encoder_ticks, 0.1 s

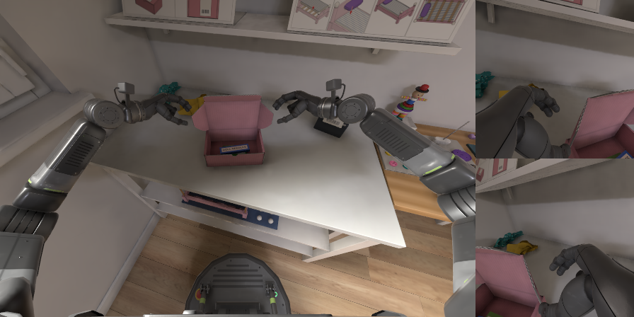R joints 68 53 -59 95 88 -35 41, 603 -147 163, 6 76 -64, 99 5 16, 52, tips 15 13 125, 24 80 126, 6 80 125, -10 40 66, -21 39 60. L joints 50 48 -31 99 77 -48 41, 592 182 164, 11 -76 -64, -99 -1 -16, 52, tips 15 -13 124, 24 -80 125, 6 -81 125, -10 -40 66, -22 -39 60. Torso joints 216. Base. Head 0 46. Camera 131 0 514, 61 0 -79, 0 -100 0
2827,2645,1380,3127,3044,1651,2510,52,15,13,125,24,80,126,6,80,125,-10,40,66,-21,39,60,2615,2597,1697,3172,2921,1499,2509,52,15,-13,124,24,-80,125,6,-81,125,-10,-40,66,-22,-39,60,216,0,0,2048,2048,2568

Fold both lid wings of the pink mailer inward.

2837,2594,1420,3018,3214,1560,2250,52,15,13,125,24,80,126,6,80,126,-10,41,66,-21,39,60,2666,2563,1694,3068,3062,1433,2299,52,15,-13,124,23,-80,125,6,-81,125,-10,-40,66,-21,-39,60,216,0,0,2048,2048,2568
